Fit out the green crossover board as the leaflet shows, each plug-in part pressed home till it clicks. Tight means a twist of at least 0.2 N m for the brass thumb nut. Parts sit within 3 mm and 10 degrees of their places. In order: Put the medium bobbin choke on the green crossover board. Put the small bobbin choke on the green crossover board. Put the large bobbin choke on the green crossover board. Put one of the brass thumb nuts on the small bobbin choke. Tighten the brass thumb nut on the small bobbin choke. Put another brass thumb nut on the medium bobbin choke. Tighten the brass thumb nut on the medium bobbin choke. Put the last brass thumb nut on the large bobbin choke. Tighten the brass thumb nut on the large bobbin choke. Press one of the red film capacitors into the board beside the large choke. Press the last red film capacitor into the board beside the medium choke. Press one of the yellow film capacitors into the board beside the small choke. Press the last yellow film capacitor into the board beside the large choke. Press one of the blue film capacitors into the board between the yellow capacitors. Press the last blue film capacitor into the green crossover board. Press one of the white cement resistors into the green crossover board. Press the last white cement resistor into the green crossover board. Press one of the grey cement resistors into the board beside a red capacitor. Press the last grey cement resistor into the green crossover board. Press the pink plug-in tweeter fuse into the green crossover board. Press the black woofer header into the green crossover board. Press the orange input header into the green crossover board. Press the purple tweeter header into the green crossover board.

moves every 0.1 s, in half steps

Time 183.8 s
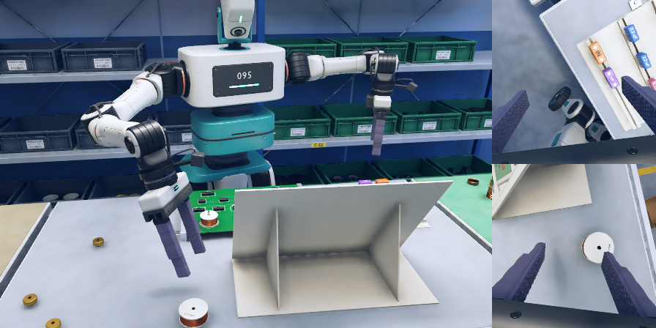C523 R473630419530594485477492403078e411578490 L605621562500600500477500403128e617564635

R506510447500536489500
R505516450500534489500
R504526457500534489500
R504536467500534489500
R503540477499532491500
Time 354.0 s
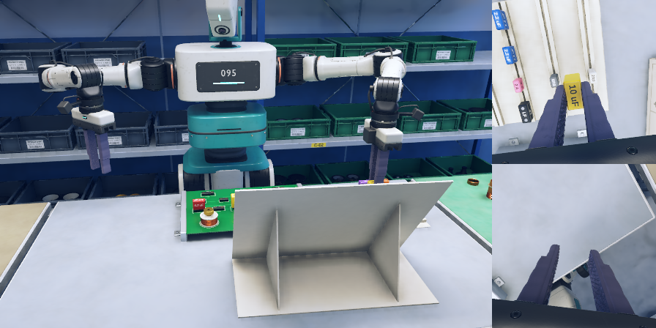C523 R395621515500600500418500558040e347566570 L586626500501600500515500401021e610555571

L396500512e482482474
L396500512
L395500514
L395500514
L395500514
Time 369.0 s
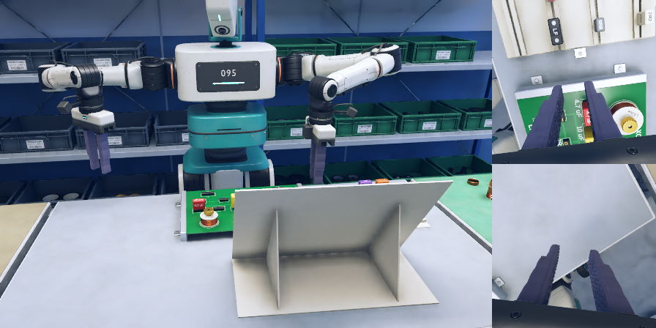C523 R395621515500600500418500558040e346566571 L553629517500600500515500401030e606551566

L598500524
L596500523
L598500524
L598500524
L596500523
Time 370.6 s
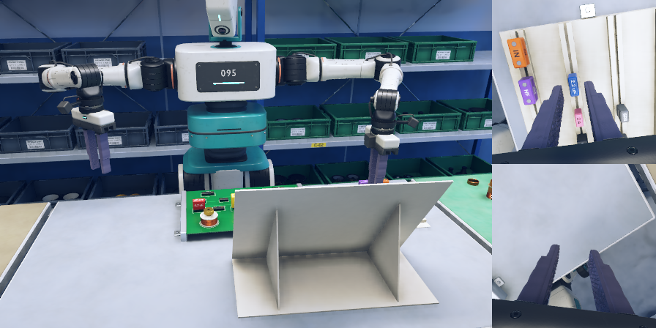C523 R395621515500600500418500558040e347566570 L598641528500600500515500401030e619563599

L503532499
L502530501
L500518500
hold
L500500500
L500500500500500500470
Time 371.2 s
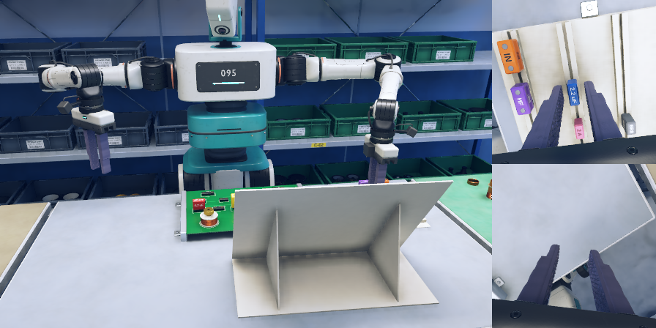C523 R395621515500600500418500558040e347566570 L598647528500600500515500401030e618563598

hold
hold
hold
hold
hold
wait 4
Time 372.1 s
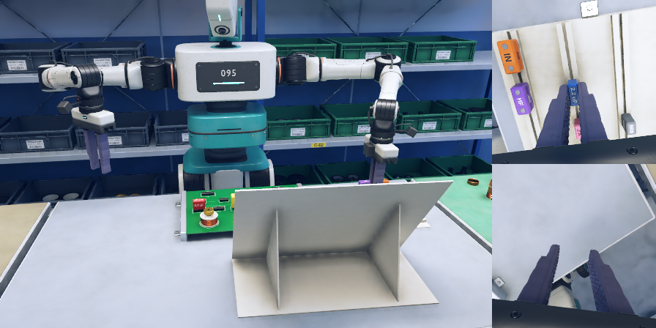C523 R395621515500600500418500558040e347566570 L598647528500600500515500401012e618563598

L500478500
L496450500
L484426498
L466416493
L439428485
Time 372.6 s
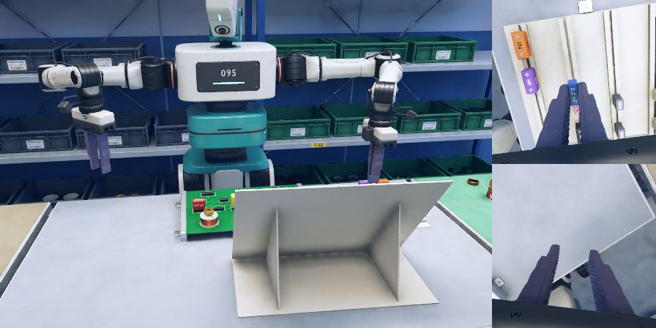C523 R395621515500600500418500558040e347566570 L594632527500600500515500401012e618561598

L415448481
L401472478e485466436
L396490476e479464429
L393498477
L393500477
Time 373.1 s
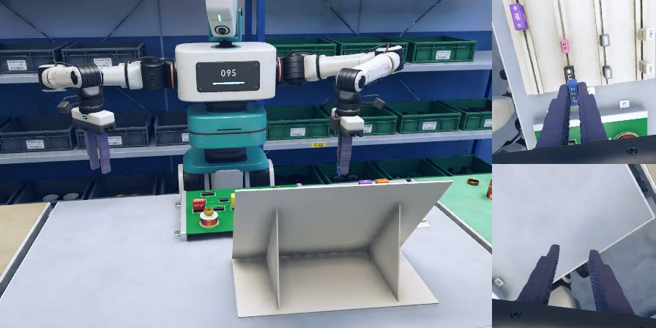C523 R395621515500600500418500558040e347566570 L567625521501600501515500401012e613553580

L393500477
L393502477
L394500475e445478422
L395500478e439478426
L393500477e432484428
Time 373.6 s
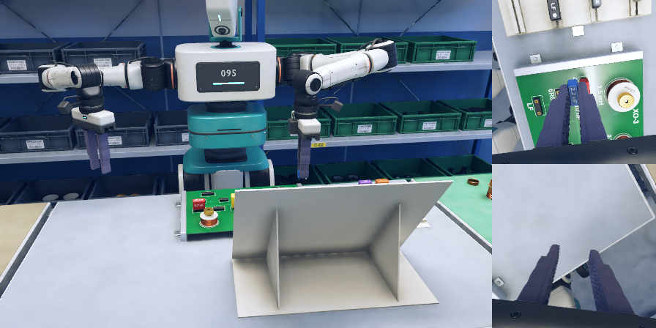C523 R395621515500600500418500558040e347566570 L537625515501600501515501401012e598547557

L393500477
L394500475
L396500476
L395500478
L393500477
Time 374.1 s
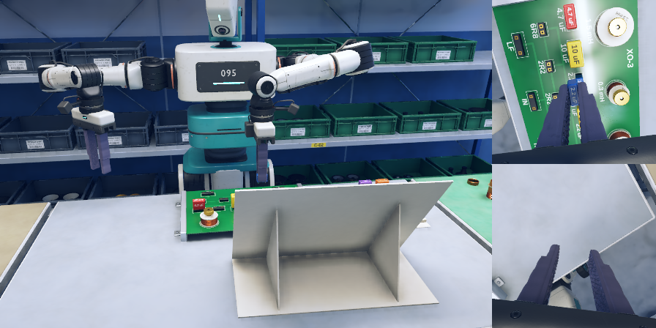C523 R395621515500600500418500558040e347566570 L507625509501600501515501401012e574546539

L394502475e403500462
L397508476
L413530481
L431552483
L461554489
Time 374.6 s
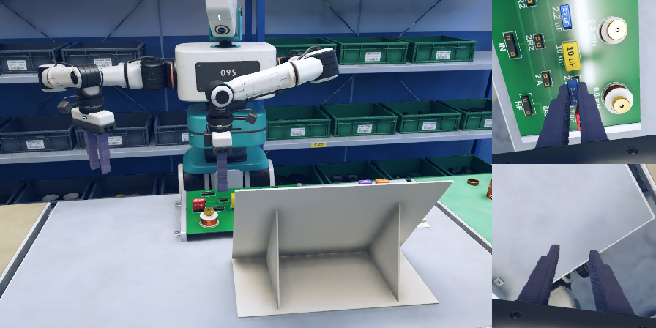C523 R395621515500600500418500558040e347566570 L481631503501600501515501401012e549550531

L487546495
L499526497
hold
hold
hold
hold
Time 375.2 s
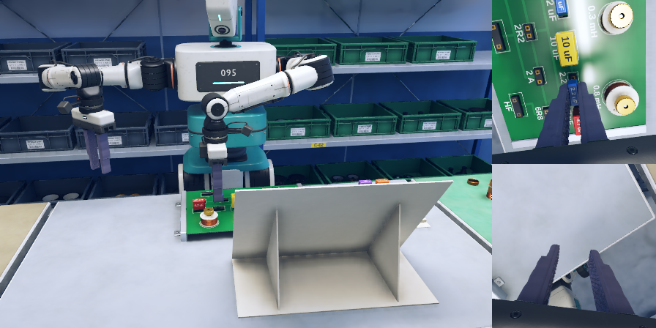C523 R395621515500600500418500558040e347566571 L480638503500600500515500401012e547554530

L502510501
L502518501
L500518500
L500512500
L502512501
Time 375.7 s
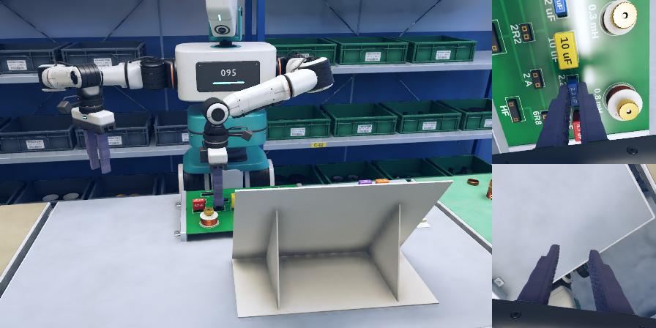C523 R395621515500600500418500558040e347566571 L480641503500600500515500401012e547556530

L502514501
L502520501
L502526501
L504524501
hold
hold
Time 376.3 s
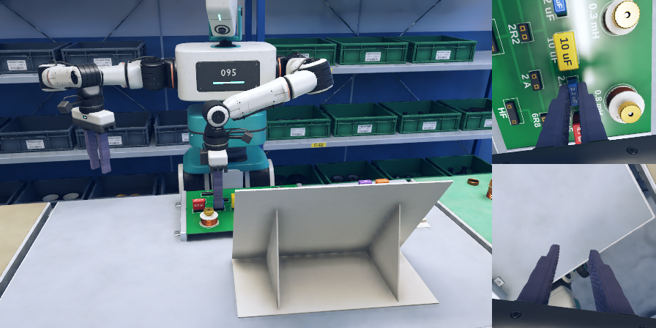C523 R395621515500600500418500558040e346565571 L480642503500600500515500401012e547557529

L502508501
L502498501
L502496501
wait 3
L500498500500500500515
L500500500
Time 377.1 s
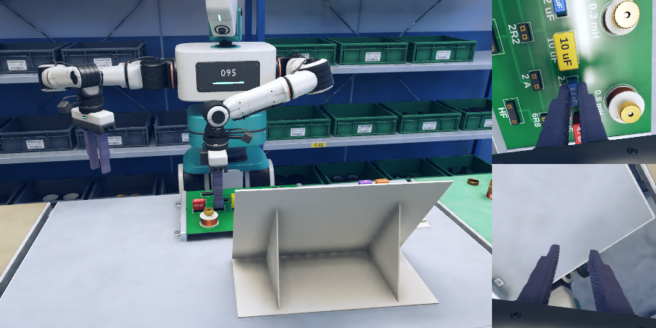C523 R395621515500600500418500558040e347566571 L480642503500600500515500401012e548557529

hold
hold
hold
hold
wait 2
L503480499500500500503
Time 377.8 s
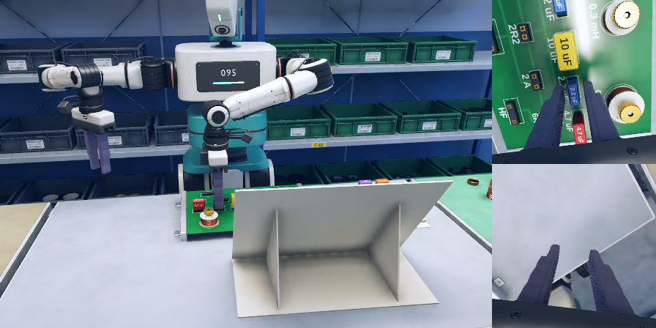C523 R395621515500600500418500558040e347566571 L480642503500600500515500401027e547557529

L507458498
L525444497
L547444495
L575462491
L593486488
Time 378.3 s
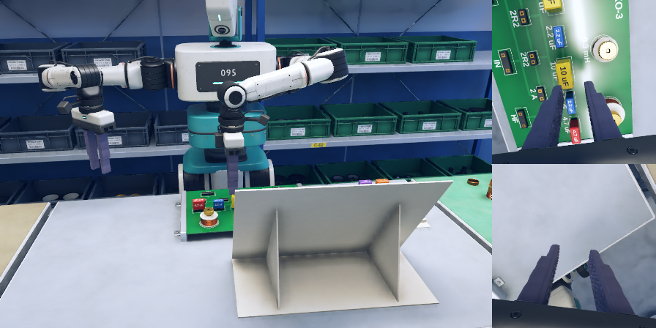C523 R395621515500600500418500558040e347566571 L493629501500600500515500401030e558550532

L600498486501500498500e576490526
L600500486
L600500486
L600500486
L600500486
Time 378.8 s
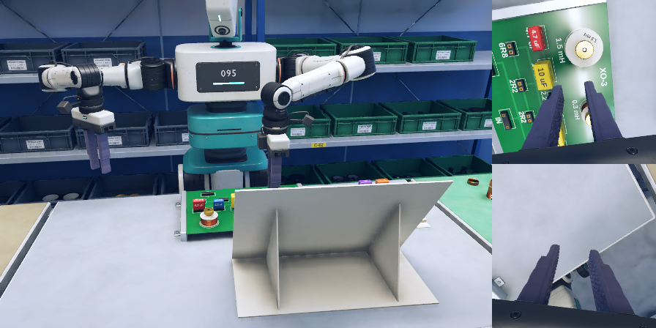C523 R395621515500600500418500558040e346566571 L521629497500600500515500401030e579549540

L600502488
L600502486
L600500486
L600500486e544504537
L600500486e538504534
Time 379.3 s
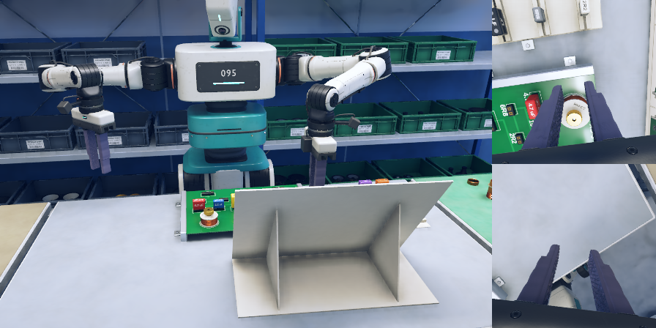C523 R395621515500600500418500558040e347566571 L549630493500600500515500401030e594552551

L600498486e532502532
L598502487
L589512488
L575526489
L546532492
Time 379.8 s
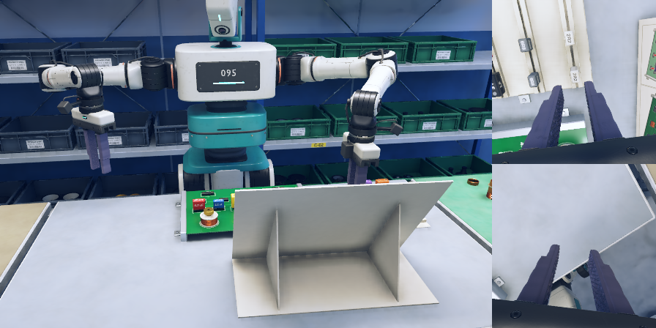C523 R395621515500600500418500558040e347566571 L573633489500600500515500401030e601555558

L519534497
L506522500
hold
hold
hold
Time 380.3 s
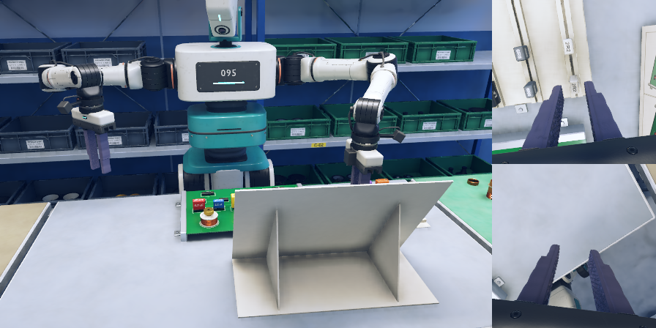C523 R395621515500600500418500558040e347566571 L574637489500600500515500401030e602557558

L501514498
L501530498
L500534500
L500528500
L502518501
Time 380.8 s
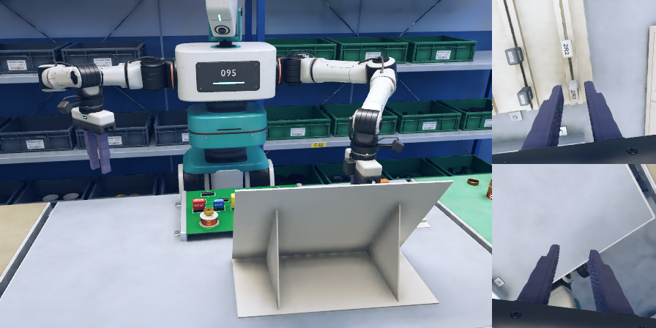C523 R395621515500600500418500558040e347566571 L575644489501600500515500401030e601560557

hold
hold
L498500499499500502470
hold
hold
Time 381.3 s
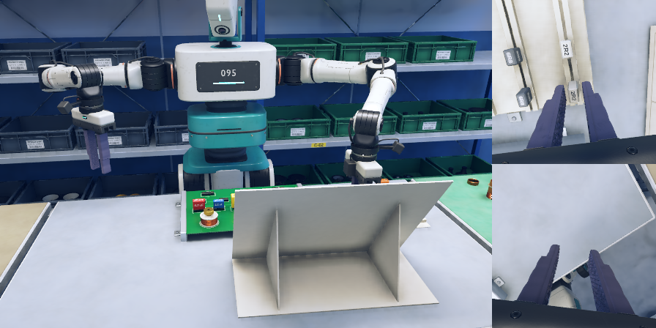C523 R395621515500600500418500558040e347566571 L575644489500600500515500401014e601560558

hold
hold
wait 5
L499478502
L497454503
L484432507
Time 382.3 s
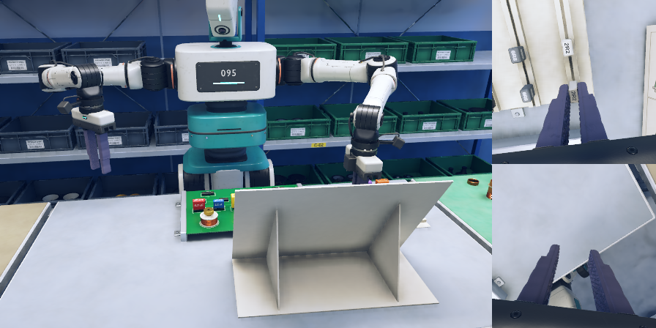C523 R395621515500600500418500558040e347566570 L574639490500600499515500401012e602558558

L468424511e495460502
L442436520
L419458530
L409480535
L404494535
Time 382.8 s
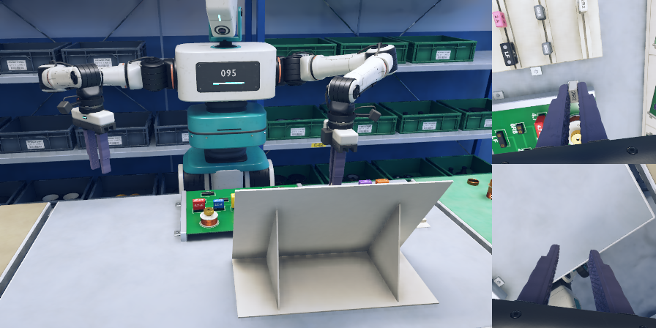C523 R395621515500600500418500558040e347566570 L557625496500600499515499401012e600550558

L404500535
L404500537
L404500537e463484468
L404500537
L404500537
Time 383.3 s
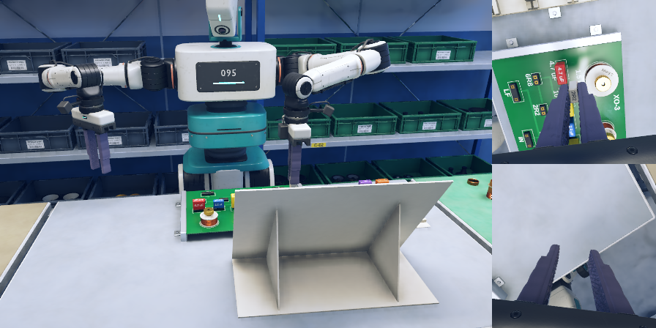C523 R395621515500600500418500558040e347566570 L530625506500600499515499401012e590547549

L404500537
L404500535
L405504533
L417520531
L434536525e445506472
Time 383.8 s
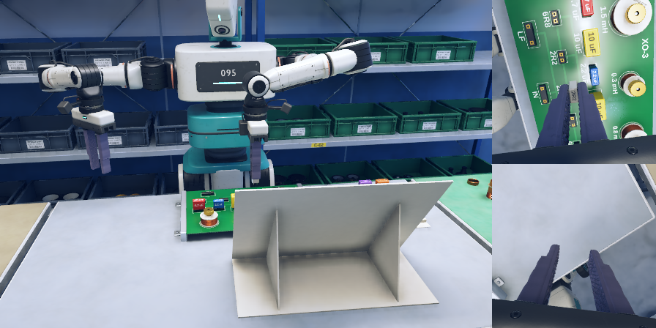C523 R395621515500600500418500558040e347566570 L504627516500600500515500401012e574545539

L460542514
L485538505
L497524501
L500508500500500500500
L500500500
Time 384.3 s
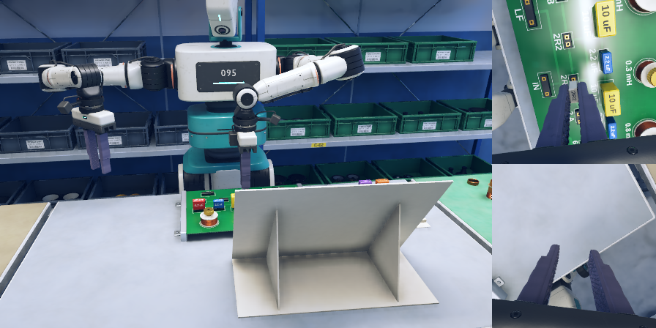C523 R395621515500600500418500558040e347566570 L499635518500600500515500401012e569548536

hold
L500500500
L502508501
L502516501
L502518501
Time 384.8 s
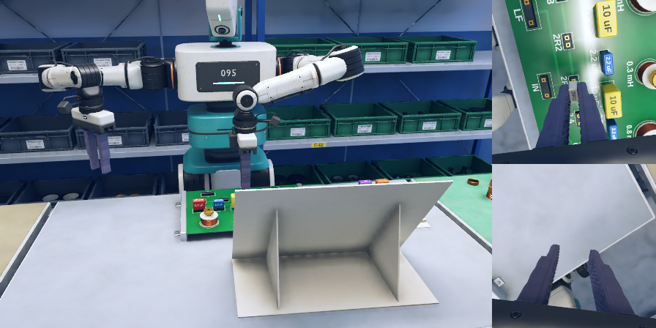C523 R395621515500600500418500558040e347566571 L499637518500600500515500401012e569549536

L500514500
L500510500
L500514500
L502520501
L502524501
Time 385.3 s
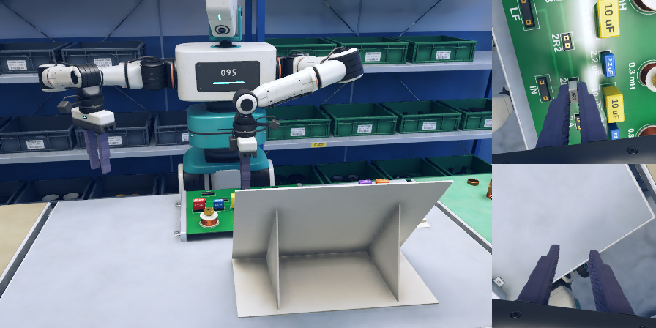C523 R395621515500600500418500558040e347566571 L499639518500600500515500401012e569550535

L502522501
hold
hold
L502506501
L500498500
L500496500
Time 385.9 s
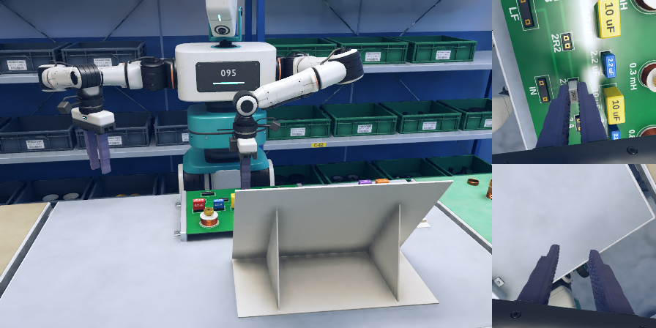C523 R395621515500600500418500558040e346566571 L499640518500600500515500401012e569551535

hold
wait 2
L500498500500500500515
hold
L500500500
hold
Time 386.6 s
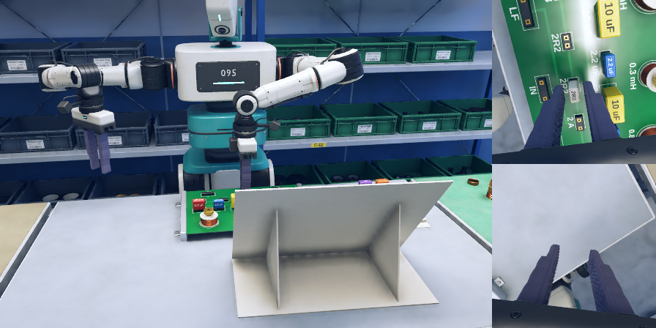C523 R395621515500600500418500558040e347566570 L499639518500600500515500401027e569551535

hold
hold
hold
L502478501500500500503
L510458497
L537458489
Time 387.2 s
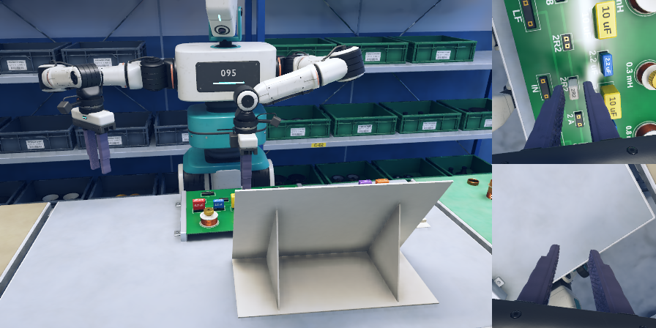C523 R395621515500600500418500558040e347566570 L500635518500600500515500401027e570549536

L566472481
L588486475
L600496471e567500542
L602500470
L602500470
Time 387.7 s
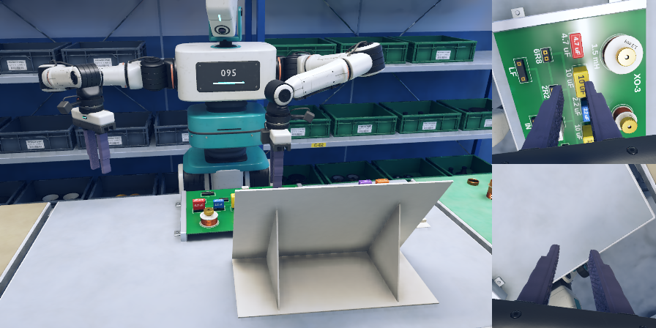C523 R395621515500600500418500558040e347566571 L523631511499600500515500401030e588548547

L604502470
L604502470
L603500468
L603500468e533506537
L602500470e526504532
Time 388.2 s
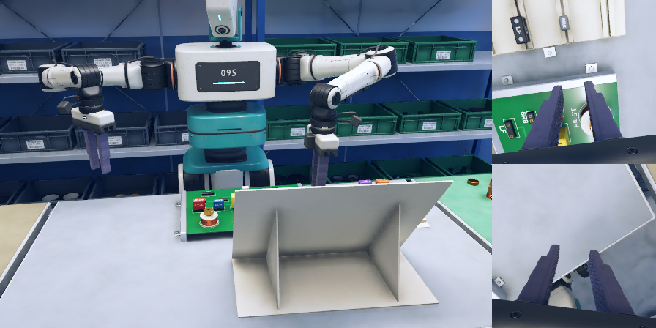C523 R395621515500600500418500558040e346566571 L553631502499600500515500401030e601552559

L602500470e520506525
L602500470
L602500470
L597506472
L584512473
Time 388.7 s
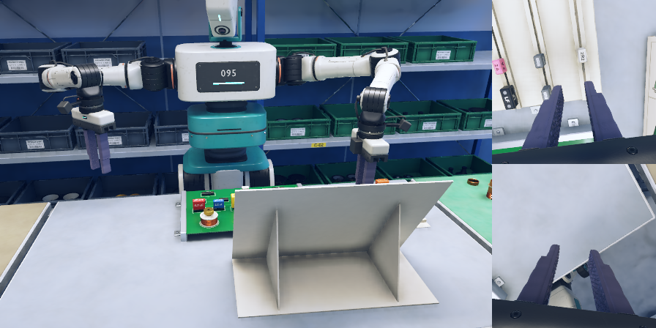C523 R395621515500600500418500558040e347566571 L581632494499600500515500401030e605555564

L554522483
L525530491
L508522497
hold
L500500500
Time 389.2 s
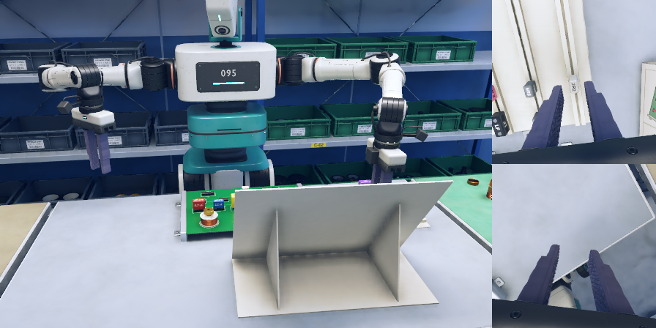C523 R395621515500600500418500558040e347566570 L589637491500600500515500401030e606557564

hold
L500502500
L500516500
L500530500
L502534501
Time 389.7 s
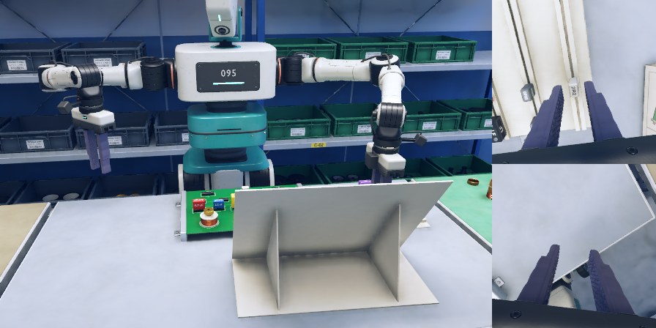C523 R395621515500600500418500558040e347566570 L589641491500600500515500401030e606559563

L502530501
L500518500
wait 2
L500498500500500500470
hold
L500500500
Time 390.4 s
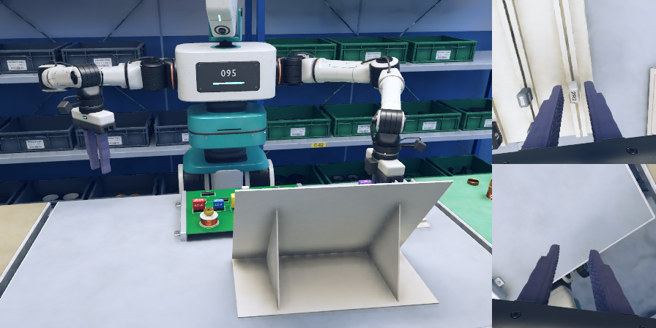C523 R395621515500600500418500558040e347566570 L589644491500600500515500401030e605560563

hold
hold
hold
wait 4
L500480500
L497458501
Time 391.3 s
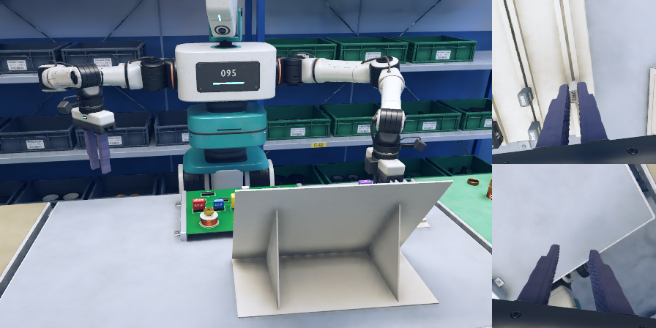C523 R395621515500600500418500558040e347566570 L589643491500600500515500401012e606560563

L484436507e501466509
L467428513e501466509
L442440522e500474506
L421464531e496476500
L411484535e493484495
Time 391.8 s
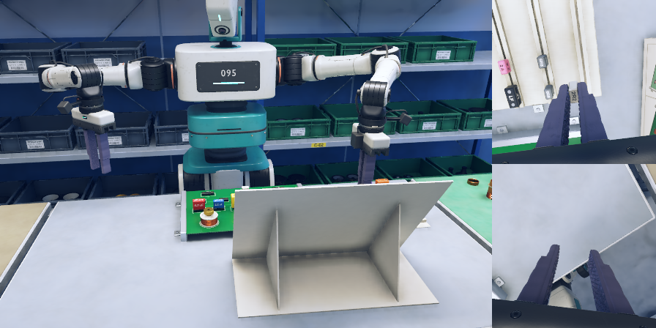C523 R395621515500600500418500558040e347566570 L577627496500600499515499401012e606552565

L408496537
L408500537
L406500536
L406500536
L406500536
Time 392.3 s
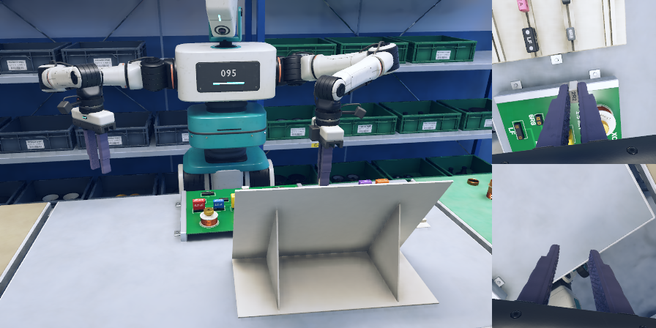C523 R395621515500600500418500558040e347566570 L551627506501600500515500401012e602550561

L406500536e468484466
L406500536e463482464
L408500537e457484461
L409502535
L419514530
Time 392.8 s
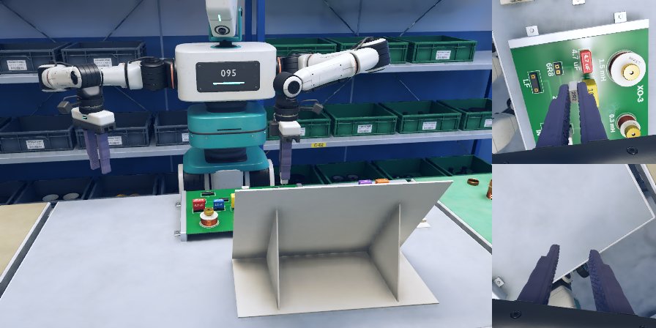C523 R395621515500600500418500558040e347566570 L525627517501600500515500401012e590545550

L433530527
L459536516
L484534507
L497520501
hold
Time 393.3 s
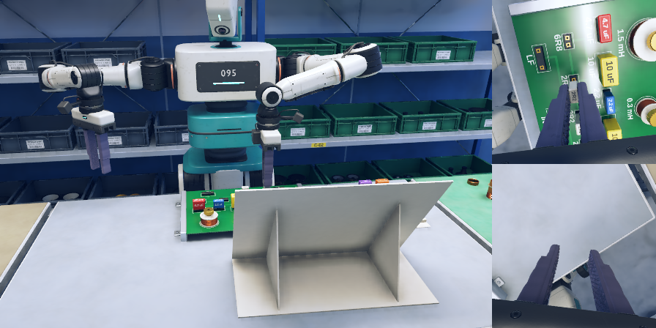C523 R395621515500600500418500558040e347566570 L515635521500600500515500401012e584548544

L500500500
hold
L500502500
L500510500
L500516500
L499516497
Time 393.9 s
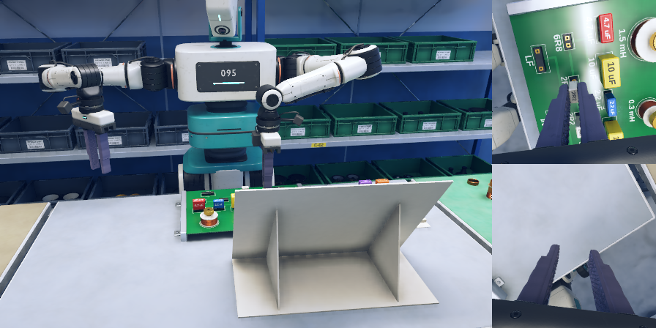C523 R395621515500600500418500558040e347566571 L515637521500600500515500401012e584549543

L500514500
L502512501
L502514501
L502520501
L502528501
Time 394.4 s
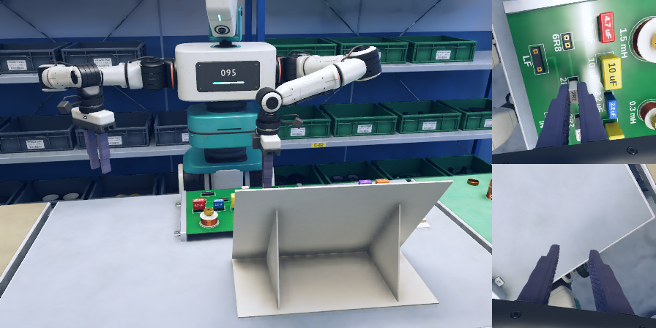C523 R395621515500600500418500558040e347566570 L515638521500600500515500401012e584550543

hold
L502528501
L502518501
hold
L502516501
